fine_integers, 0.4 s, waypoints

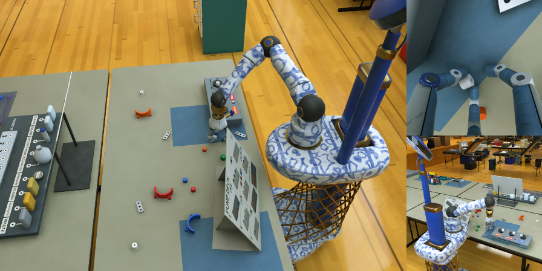R 416 -188 816, 1 0 -100, -3 100 0, 33, tips 0 -21 146, 24 14 146, -21 12 147. Base. Camera 616 1058 2166, -7 -68 -73, -99 12 -1
41637,-18841,81554,-492,31338,38,3270,0,-2100,14644,2394,1378,14647,-2118,1217,14748,0,0,0

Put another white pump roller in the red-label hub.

41640,-18846,81631,-492,31351,26,2934,0,-2075,14636,2346,1369,14657,-1619,1004,14753,-18,12,0
